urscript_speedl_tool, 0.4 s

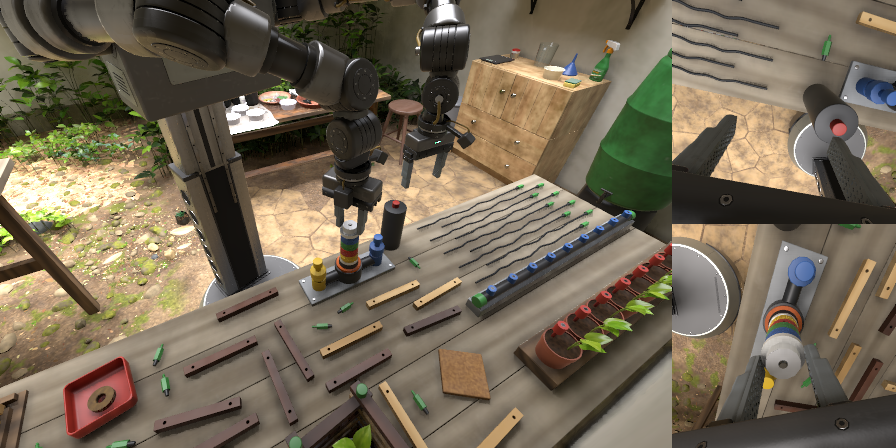R 32 448 498, 0 100 0, 86 0 -51, 40. L 215 427 652, 0 100 0, -88 0 -47, 90. Camera 627, 0 67 74, 100 0 0

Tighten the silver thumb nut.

speedl(in_tool([0.001, 0.000, 0.001, 0.00, 0.00, -1.94]), a=5) # right
rq_move(162) # right
speedl(in_tool([0.000, 0.000, 0.000, 0.00, 0.00, 0.00]), a=5) # left
rq_move(47) # left
